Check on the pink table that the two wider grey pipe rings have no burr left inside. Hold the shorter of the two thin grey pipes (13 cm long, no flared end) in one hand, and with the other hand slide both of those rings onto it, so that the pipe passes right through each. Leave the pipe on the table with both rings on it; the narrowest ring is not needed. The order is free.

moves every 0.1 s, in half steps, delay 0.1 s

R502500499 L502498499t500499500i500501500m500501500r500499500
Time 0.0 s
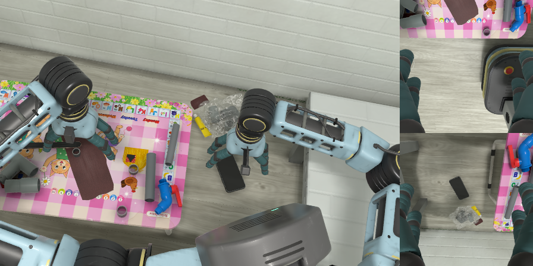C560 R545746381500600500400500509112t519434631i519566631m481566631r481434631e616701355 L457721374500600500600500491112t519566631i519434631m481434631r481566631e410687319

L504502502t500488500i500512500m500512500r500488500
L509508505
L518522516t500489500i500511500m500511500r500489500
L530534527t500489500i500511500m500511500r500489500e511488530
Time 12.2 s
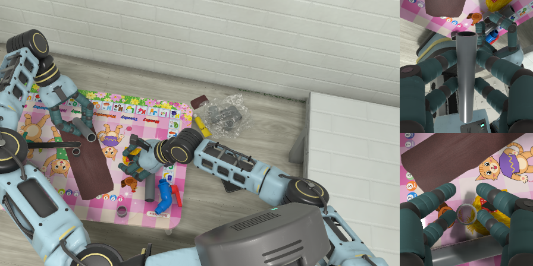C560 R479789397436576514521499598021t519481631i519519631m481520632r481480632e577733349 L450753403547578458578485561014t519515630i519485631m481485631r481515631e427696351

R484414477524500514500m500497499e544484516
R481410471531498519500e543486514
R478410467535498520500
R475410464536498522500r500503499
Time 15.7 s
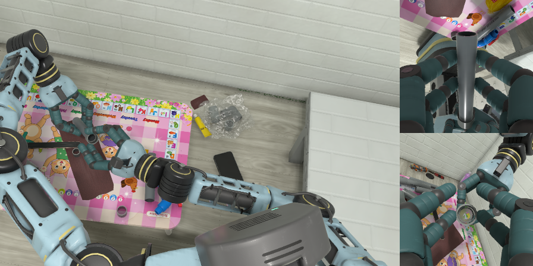C560 R460735384414513549533441574021t519481631i519519631m481520631r481481631e582741344 L450753403547578458578485561014t519515630i519485631m481485631r481515631e427696351

R498500501m500493498
R497504505
R493508511
R491514515
R488520520
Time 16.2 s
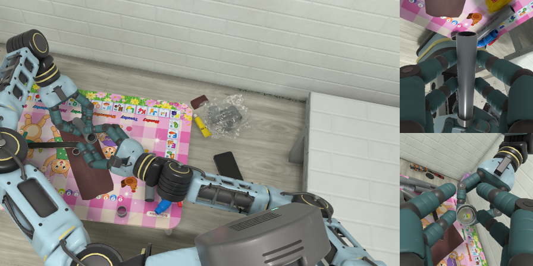C560 R459737386414513549533441574021t519481631i519519631m481520631r481481631e581741344 L450753403547578458578485561014t519515630i519485631m481485631r481515631e427696351

R486522524m500493497
R486522524
R487520521
R491514515
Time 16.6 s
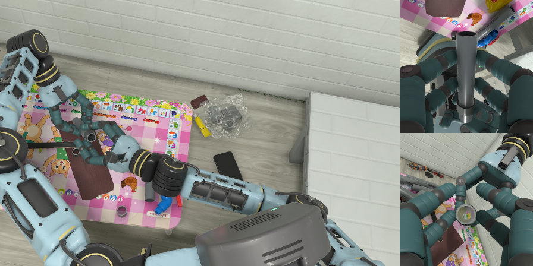C560 R457741390414513549533441574021t519481631i519519631m481519631r481480631e578741344 L450753403547578458578485561014t519515630i519485631m481485631r481515631e427696351

R495508509r500507497
hold
R500500503 Lt500483493i500531481m500532481r500470482
hold
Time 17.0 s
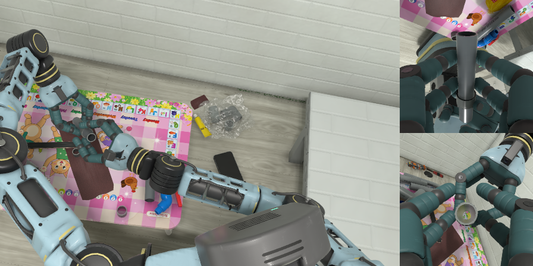C560 R455742392414513549533441574021t519481631i519519631m481519631r481480631e576740343 L450753403547578458578485561014t519515630i519485631m481485631r481515631e427696351

Rm500493499r500507498
hold
Rt500494500i500506500m500499499r500501499
Rt500492500i500508500m500503499r500498499
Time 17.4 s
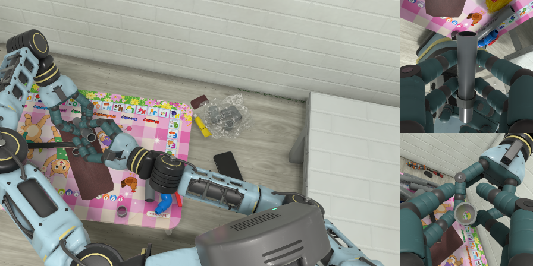C560 R455742392414513549533441574022t519481631i519519631m481519631r481481631e576740343 L450753403547578458578485561014t519516631i519485630m481485631r481515631e427696351

Rm500504499r500496499
Rm500505499r500496499
Ri500502500m500505500r500495501
Rm500504501r500496501
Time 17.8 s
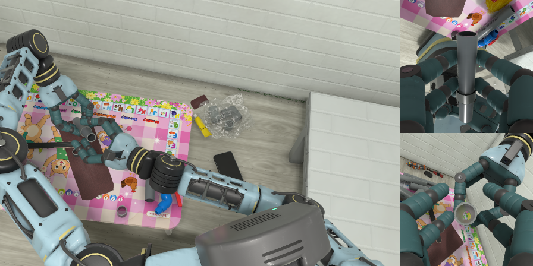C560 R455742392414513549533441574037t519473631i519526631m481524630r481477630e576740343 L450753403547578458578485561014t519516631i519485630m481485631r481515631e427696351

hold
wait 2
R508496494
R515494487
R528488477
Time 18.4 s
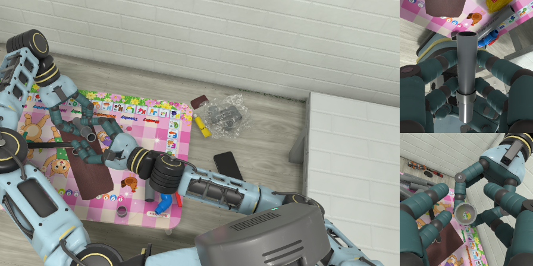C560 R456742392414513549533441574037t519473631i519527631m481527631r481474631e577741343 L450753403547578458578485561014t519516631i519485630m481485631r481515631e427696351

R539486468e544506506
R546488462497500500500e552506506
R548496458493500498500e552506504
R542514460484502493500e541506500
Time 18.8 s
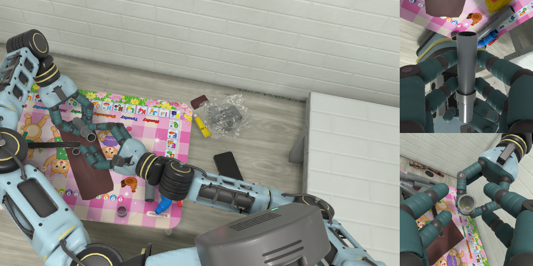C560 R462741387414513549533442574037t519473631i519527631m481527631r481474631e583742344 L450753403547578458578485561014t519516631i519485630m481485631r481515631e427696351

R533534462475504489500e530504499
R525556464467504486500
R517570468460504483500
R513576469458506480500
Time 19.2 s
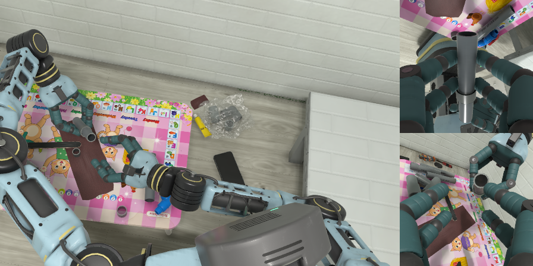C560 R469747380416527548531452582037t519473631i519527631m481527631r481474631e590743343 L450753403547578458578485561014t519516631i519485630m481485631r481515631e427696351

R513578469458506480500
R513578469458506480500e493500501
R513578469456506482500e493500501
R511578470456506482500
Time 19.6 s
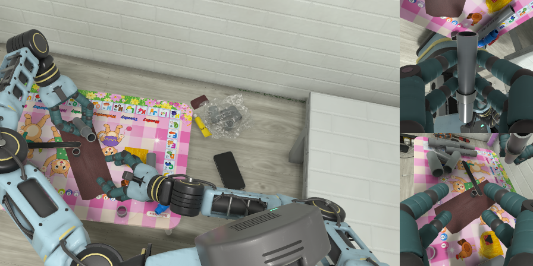C560 R471762374422548541530471591037t519473631i519527631m481527631r481474631e589744343 L450753403547578458578485561014t519516631i519485630m481485631r481515631e427696351

R511578470458506480500
R511572473461506481500
R511562475465504482500
R508548481473504489500
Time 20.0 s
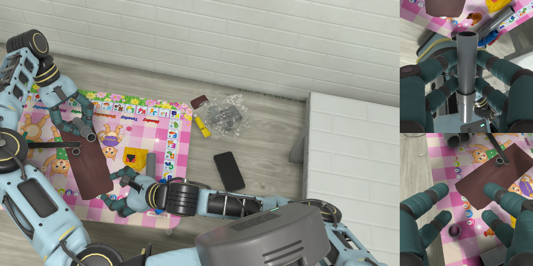C560 R473776369430565530531491594037t519473631i519527631m481527631r481474631e587745342 L450753403547578458578485561014t519516631i519485630m481485631r481515631e427696351

R507532486481502492500
R504516492
hold
R500500497499500498500
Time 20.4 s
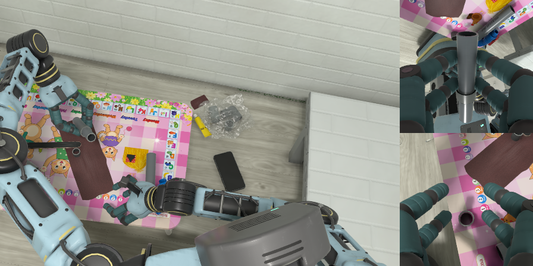C560 R474782367434571523532500595037t519473631i519527631m481527631r481474631e586746341 L450753403547578458578485561014t519516631i519485630m481485631r481515631e427696351

hold
R500498500
R501500502
R500504500
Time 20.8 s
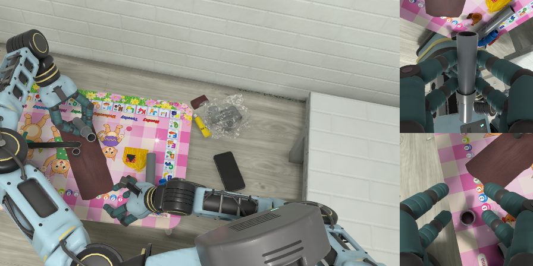C560 R474782367434572522533500595037t519473631i519527631m481527631r481474631e586746341 L450753403547578458578485561014t519516631i519485630m481485631r481515631e427696351

R502510499e501498502
R502522499
R502532499
R502542499
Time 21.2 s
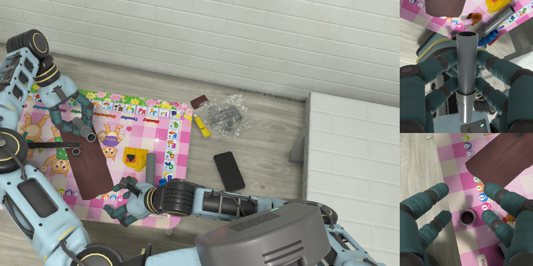C560 R474784367434572523533500595037t519473631i519527631m481527631r481474631e586746341 L450753403547578458578485561014t519516631i519485630m481485631r481515631e427696351

R500544497
R502540499
R500530500
R500520500
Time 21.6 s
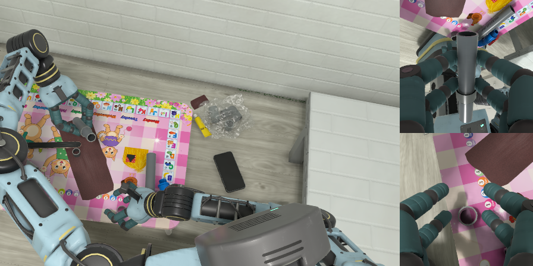C560 R474792367434572522532500595037t519473631i519527631m481527631r481474631e585748339 L450753403547578458578485561014t519516631i519485630m481485631r481515631e427696351

R500512500
hold
hold
hold
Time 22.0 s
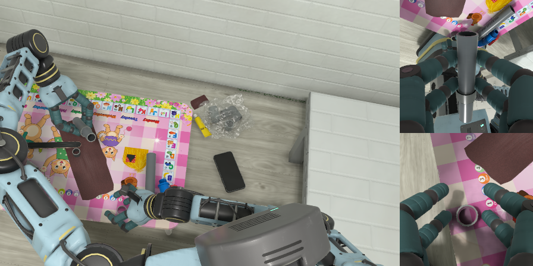C560 R474795367434572522532500595037t519473631i519527631m481527631r481474631e585749338 L450753403547578458578485561014t519516631i519485630m481485631r481515631e427696351

Rt500506500i500495500m500495500r500504500 Li500530483r500469482
hold
Rt500506500i500495500m500495500r500504500
Ri500495500m500495500r500504500
Ri500499500m500498500r500501500
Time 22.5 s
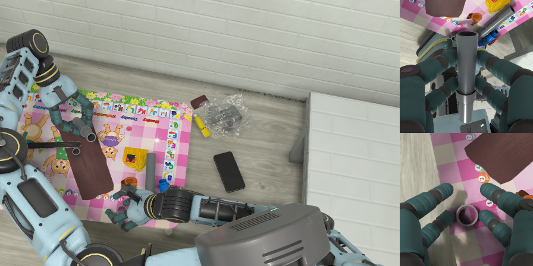C560 R474795367434572522533500595027t519479631i519522631m481523631r481477631e585749338 L450753403547578458578485561014t519516631i519485631m481485631r481515631e427696351

Rt500505498i500494498m500493498r500506499
Rt500509497i500489496m500488496r500511497
Rt500510496i500486495m500485494r500514495
Rt500497502i500503502m500500501r500501501
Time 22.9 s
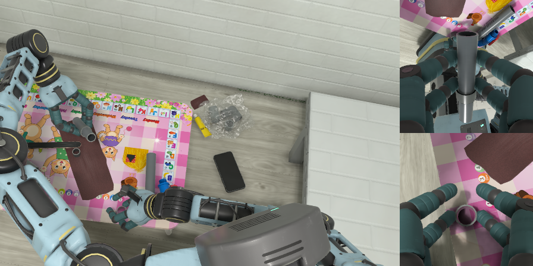C560 R474795367434572522533500595012t519486629i519514629m481519630r481480631e585749338 L450753403547578458578485561014t519516631i519485631m481485631r481515631e427696351

Rt500493503i500507503m500501501r500501501
R502498499
R502494499r500502500
R502488499t500499500r500503500
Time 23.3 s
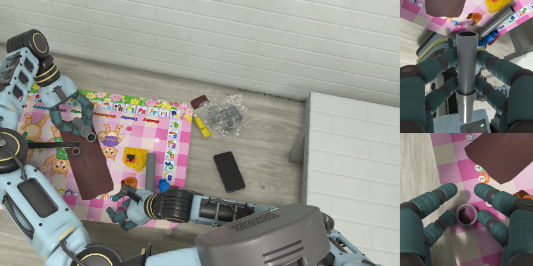C560 R474795367434572522532500595019t519482631i519517631m481520632r481479632e585749338 L450753403547578458578485561014t519516631i519485631m481485631r481515631e427696351

R500472500
R500456500501500502500r500503499e504486515
R498438501505500503500m500498499e507484518
R495426504512500505500m500497499e508484516 Le503494503
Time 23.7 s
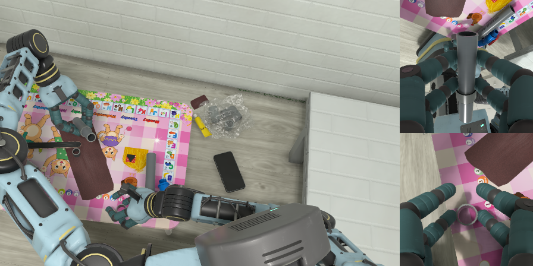C560 R474791367434572523533500595022t519481631i519519631m481521632r481480632e585748339 L450753403547578458578485561014t519516631i519485631m481485631r481515631e427696351

R492418506520498512500e509488511
R489414509527498517500e510490510
R487410513534496519500m500496499r500503499
R487410516538496521500
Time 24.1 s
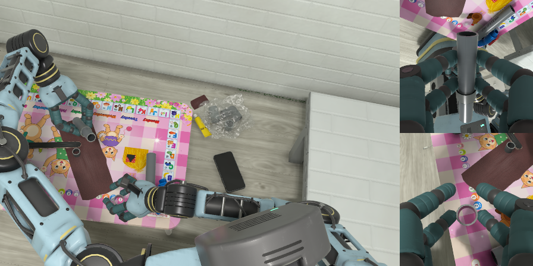C560 R473777368430565529532492594022t519481631i519519631m481521631r481480631e587745342 L450752403547578458578485561014t519516631i519485631m481485631r481515631e427695351

R486410517539498522500
R484410516539498522500m500496499
R484410516539498522500
R486410514539496522500m500495499e500498503
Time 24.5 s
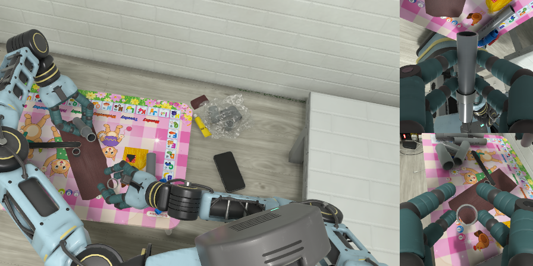C560 R470761371422548541533475591022t519481631i519519631m481520631r481480631e588745342 L450753403547578458578485561014t519516631i519485631m481485631r481515631e428695351

R487410516539496522500e500496503
R486410517539496522500e496498501
R486414517536498522500r500504499e490500498
R484422518535498520500m500495499e487502497
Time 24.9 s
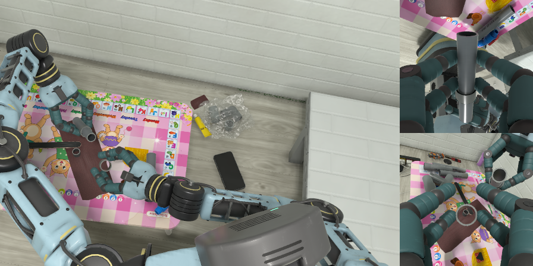C560 R467742375416523548535457583022t519481631i519519631m481520631r481480631e588744342 L450753403547578458578485561014t519516631i519485631m481485631r481515631e427695351

R484440521530498517500e485502497
R485460523524498514500e483504496
R487482521e485504494
R488498517508500506500m500495498r500505498e486504496
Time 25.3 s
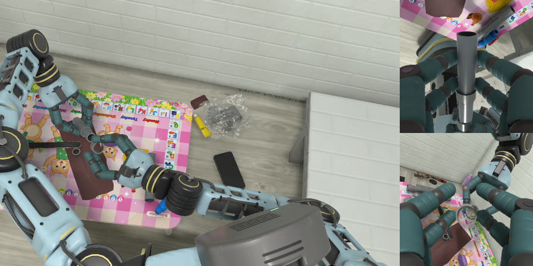C560 R464732379413507550539447575022t519481631i519519631m481519631r481480631e585745342 L450753403547578458578485561014t519516631i519485631m481485631r481515631e427695351

R493504514e490502498
R496504508e493500498
Re496500498 L502498499
R500500500
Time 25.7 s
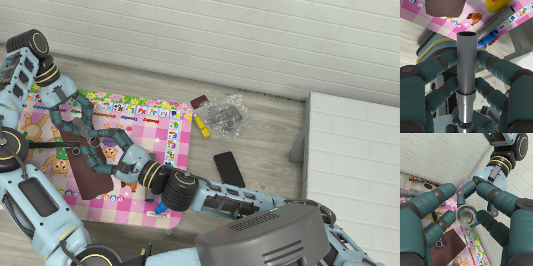C560 R462732381413504550540446574022t519481631i519519631m481519631r481480631e584745341 L450753403547578458578485561014t519516631i519485631m481485631r481515631e427695351

hold
Rr500506499
hold
hold
